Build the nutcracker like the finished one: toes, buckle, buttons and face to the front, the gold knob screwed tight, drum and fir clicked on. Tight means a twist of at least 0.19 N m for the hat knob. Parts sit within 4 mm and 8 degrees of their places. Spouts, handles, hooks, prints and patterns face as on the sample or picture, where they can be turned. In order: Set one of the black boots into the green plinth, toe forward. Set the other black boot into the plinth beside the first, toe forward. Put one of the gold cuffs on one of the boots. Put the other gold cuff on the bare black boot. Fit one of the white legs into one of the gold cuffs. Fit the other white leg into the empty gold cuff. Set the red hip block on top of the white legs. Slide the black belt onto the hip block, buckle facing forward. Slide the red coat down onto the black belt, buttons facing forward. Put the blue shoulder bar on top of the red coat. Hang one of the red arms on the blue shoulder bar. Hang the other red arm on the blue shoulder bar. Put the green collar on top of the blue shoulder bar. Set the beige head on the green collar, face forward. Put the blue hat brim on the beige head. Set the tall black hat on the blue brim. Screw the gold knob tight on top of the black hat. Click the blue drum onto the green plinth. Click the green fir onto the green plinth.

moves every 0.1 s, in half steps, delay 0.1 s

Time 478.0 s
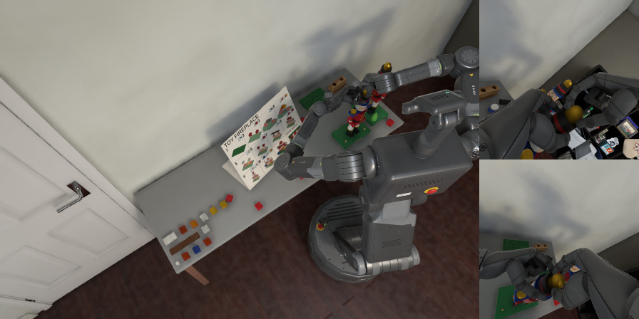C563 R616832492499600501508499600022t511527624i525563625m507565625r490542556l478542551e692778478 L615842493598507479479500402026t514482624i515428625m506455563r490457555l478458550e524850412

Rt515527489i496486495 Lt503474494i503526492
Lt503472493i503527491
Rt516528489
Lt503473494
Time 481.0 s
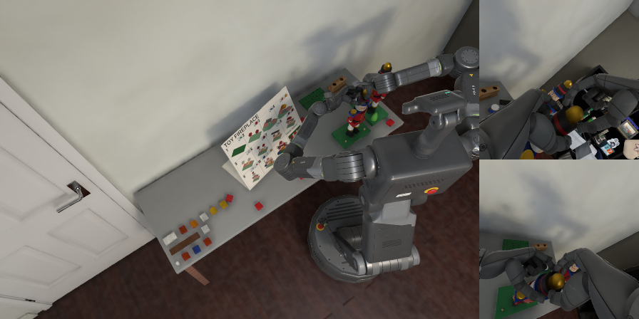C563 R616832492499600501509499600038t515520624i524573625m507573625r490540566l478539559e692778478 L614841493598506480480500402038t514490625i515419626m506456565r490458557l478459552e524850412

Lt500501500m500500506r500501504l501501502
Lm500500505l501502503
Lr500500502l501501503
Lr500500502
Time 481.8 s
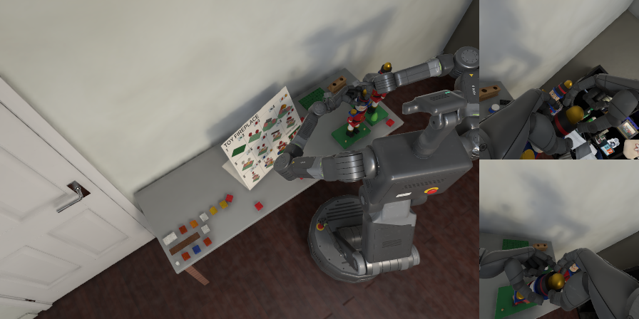C563 R616832492499600501509499600038t515520624i524573625m507573625r490540566l478539559e692778478 L614841493598507480480500402042t515492625i515414626m506457574r490459565l479461559e524850412

L451494509r500501501
L432494513
L425492515e479484493
L432494513
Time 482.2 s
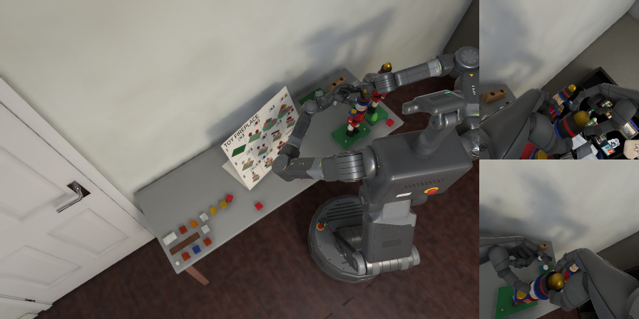C563 R616832492499600501509499600038t515520624i524573625m507573625r490540566l478539559e692778478 L603841495598507480480500402042t515492625i515414626m506457574r490460566l479461559e522849410

L448492510
L471494505
hold
hold
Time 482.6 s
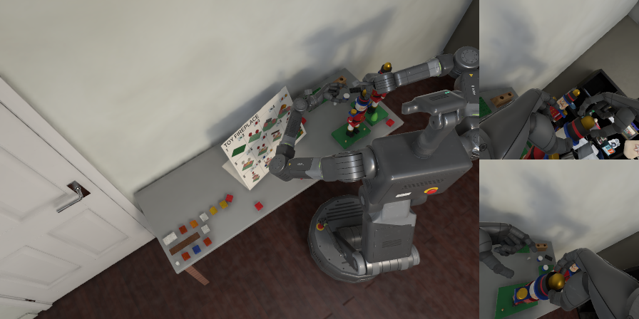C563 R615832492499600501509499600038t515520624i524573625m507573625r490540566l478539559e692778478 L593840497598506480480500402042t515492625i515414626m506457574r490460566l479461559e519846409

hold
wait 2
L505500497
hold
hold
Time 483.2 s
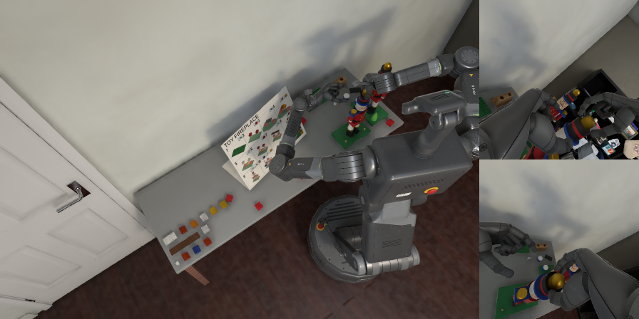C563 R615832492499600501509499600038t515520624i524573625m507573625r490540566l478539559e692778478 L594840497598506480480500402042t515492625i515414625m506457574r490460566l479461559e519846409

hold
R517472499500494500500
R534448501500488500500
R564434504500478500500
R587442506500470500500
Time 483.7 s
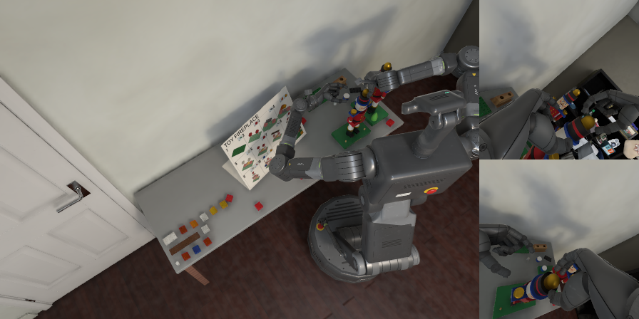C563 R618827492499600501505499600038t515520624i524573625m507573625r490540566l478539559e696776478 L594840497598506480480500402042t515492625i515414625m506457574r490460566l479461559e519846409

R602448509499468502500e633490454
R607454508497468501500
R606458504498470499500
R609462501500470500500
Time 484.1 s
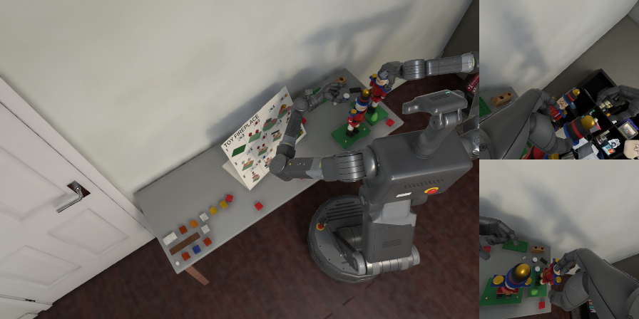C563 R636817494498600500485499599038t515520624i524573625m507573625r490540566l478539559e720773470 L594840497598507480480500402042t515492625i515414625m506457574r490460566l479461559e519846409

R609468494500472500500
R613476491500474500500
R611484488500474500500
R608488487500476500500
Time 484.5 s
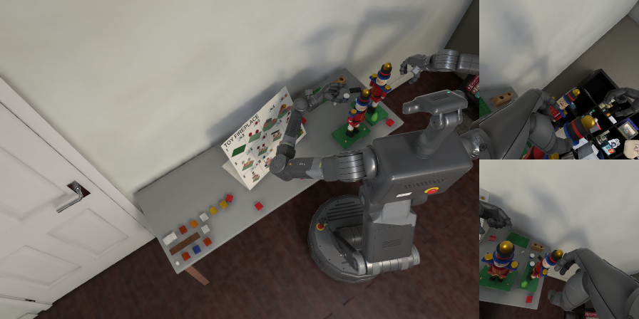C563 R657811494498600500466500594038t515520624i524573625m507573625r490540566l478539559e743778454 L594840497598507480480500402042t515492625i515414625m506457574r490460566l479461559e519846409

R590490488498482499500
R573492490499486497500
R542494495
hold
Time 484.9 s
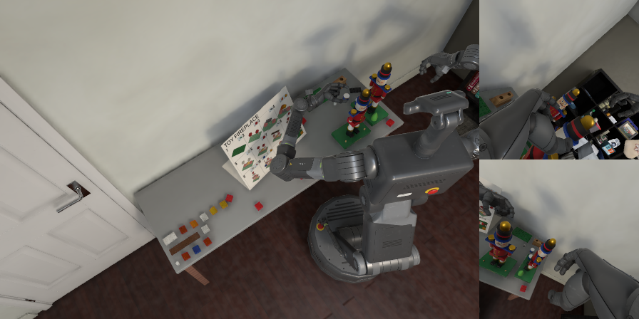C563 R676809492498600499454500589038t515520624i524573625m507573625r490540566l478539559e756784438 L594840497598507480480500402042t515492625i515414625m506457574r490460566l479461559e519846409

hold
hold
hold
hold
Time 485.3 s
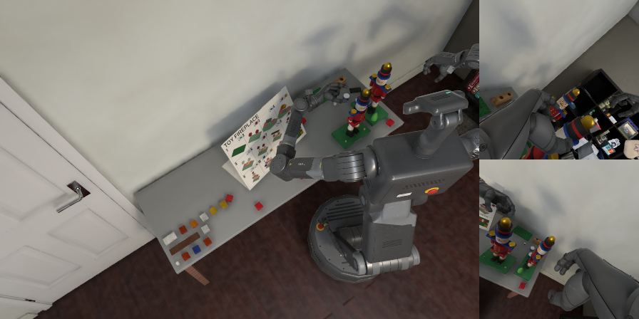C563 R678809492499600499453500588038t515520624i524573625m507573625r490540566l478539559e757784436 L594840497598507480480500402042t515492625i515414625m506457574r490460566l479461559e519846409

R498498499
hold
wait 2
B501500500
B508499500
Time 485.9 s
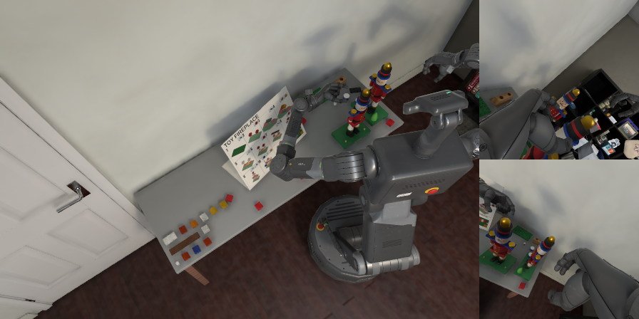C563 R678809492499600499453500588038t515520624i524573625m507573625r490540566l478539559e757784436 L594840497598507480480500402042t515492625i515414625m506457574r490460566l479461559e519846409

B522496499
B536493499
B546492498
B550491498
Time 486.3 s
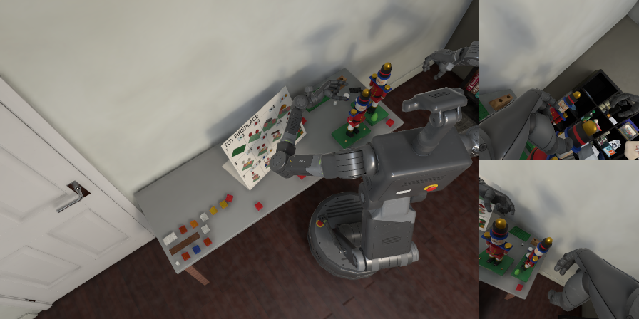C563 R678808497499600500453499588038t515520624i524573625m507573625r490540566l478539559e757784444 L594839503598507480479501402042t515492625i515414625m506457574r490460566l479461559e519846417

B547492498
B537493499
L499494485502500501500 B522496499
hold
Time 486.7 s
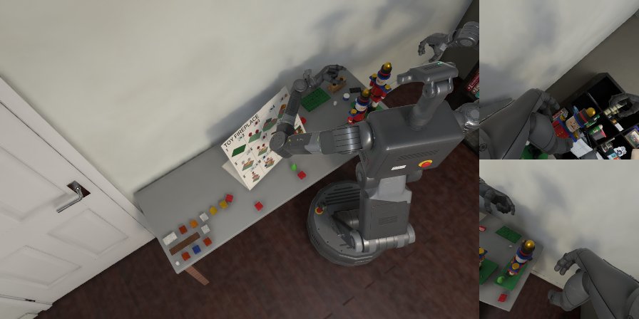C563 R679810521499600498454501589038t515520624i524573625m507573625r490540566l478539559e758784462 L596841526598507479479499402042t515492625i515414625m506457574r490460566l479461559e520846437

L499492485
hold
hold
hold
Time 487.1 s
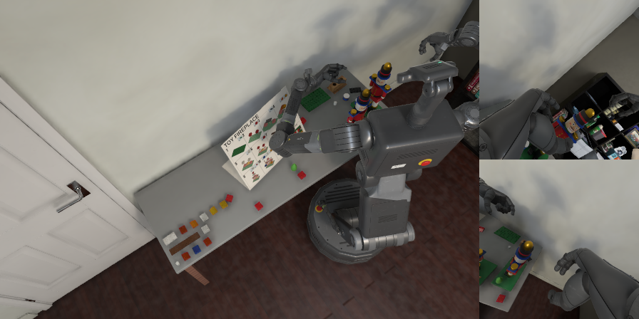C563 R680808518499600500454500589038t515520624i524573625m507573625r490540566l478539559e758784463 L596839524597507479479501402042t515492625i515414625m506457574r490460566l479461559e520846438

hold
L499500502
hold
hold
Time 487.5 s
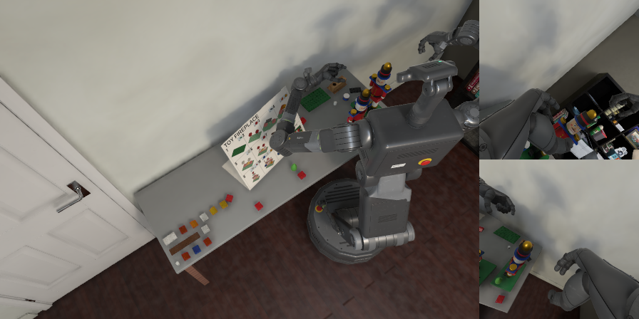C563 R680809521499600499454500589038t515520624i524573625m507573625r490540566l478539559e758784464 L596840527597507479479500402042t515492625i515414625m506457574r490460566l479461559e520846439

hold
hold
L508526509502496513500
L517556518506492527500t500498500i500502500
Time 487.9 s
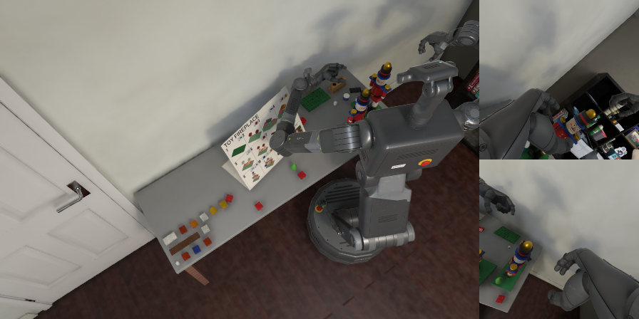C563 R680809520499600499454500589038t515520624i524573625m507573625r490540566l478539559e758784464 L596840526597507479479500402042t515492625i515414625m506457574r490460566l479461559e520846439

L522574524507490536500t500496500i500504500
L523574527506492538500i500504500
L520574528506492538500t500496500i500505500
L520576528506492538500t500497500
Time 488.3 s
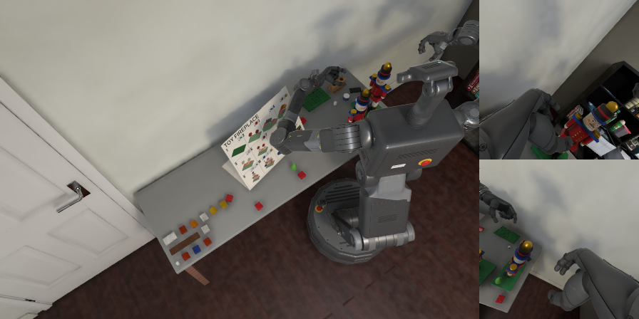C563 R680809520499600499454500589038t515520624i524573625m507573625r490540566l478539559e758784464 L600853531595527484484500401038t515489625i515417625m506457574r490460566l479461559e521845442

L518578529506492538500i500503500
L518578529506492540500t501487499i501513499m500500498r500499498l500499499e509484537
L516580533506492540500t500499500i500502500m499500500r500499500l500499500
L516582533504492539500i500498500m500500501
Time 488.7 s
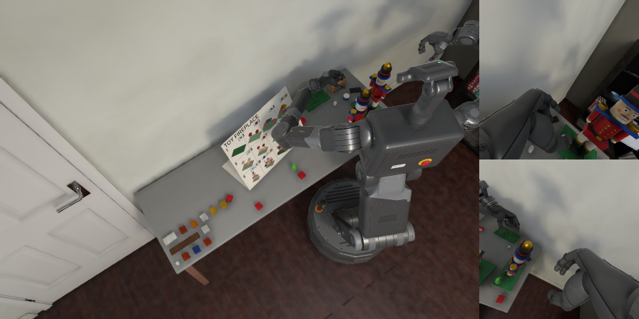C563 R680809520499600499454500589038t515520624i524573625m507573625r490540566l478539559e758784464 L603870537585551490489500401030t515485624i515423625m506457574r490460566l479461559e523843448

L516584535504492539500r500500501l500500501
L518586533504492539500
L516586533504492539500
L517582531503492537500
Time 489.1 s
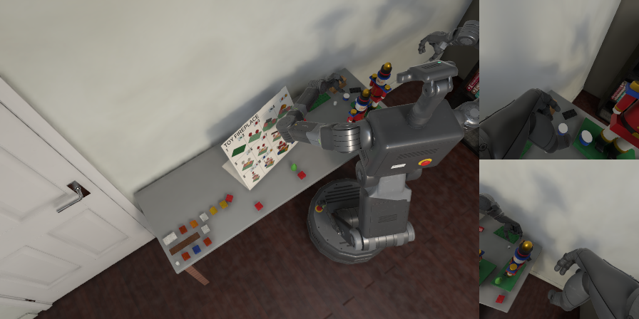C563 R680809520499600499454500589038t515520624i524573625m507573625r490540566l478539559e758784464 L606887544570572496494500400032t515486625i515421625m506457575r490459566l479461560e529843456

L513570525502492532500
L511554518502492526500
L505530510501494517500
L501510503
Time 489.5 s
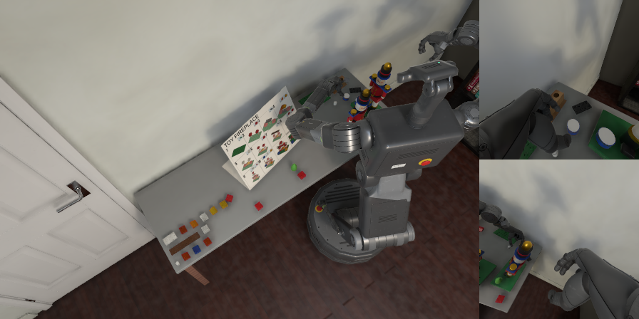C563 R680809521499600499454500589038t515520624i524573625m507573625r490540566l478539559e758784464 L608901549554584499498500400032t515486625i515421625m506457575r490459566l478461560e540847461

hold
hold
hold
hold
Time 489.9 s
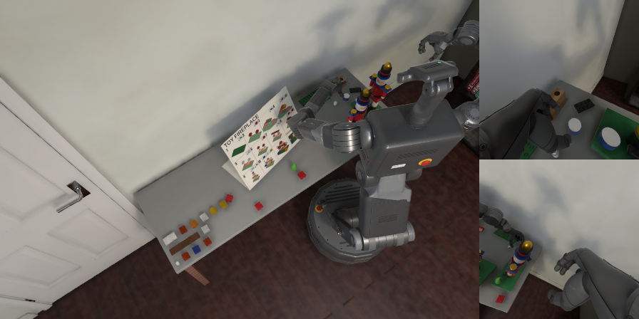C563 R680809520499600499454500589038t515520624i524573625m507573625r490540566l478539559e758784464 L609904550550587500500500400032t515486625i515421625m506457575r490459566l478461560e541847461

hold
L496498499
hold
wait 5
L517528499
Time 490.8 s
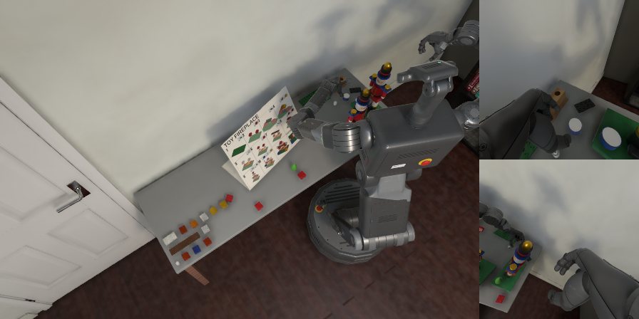C563 R680809520499600499454500589038t515520624i524573625m507573625r490540566l478539559e758784464 L608904550550587500500500400032t515486625i515421625m506457575r490459566l478461560e541847461

L534556501
L540566499501502498500
L530548499t500496500i500503500
L518532497t500494500i500505500
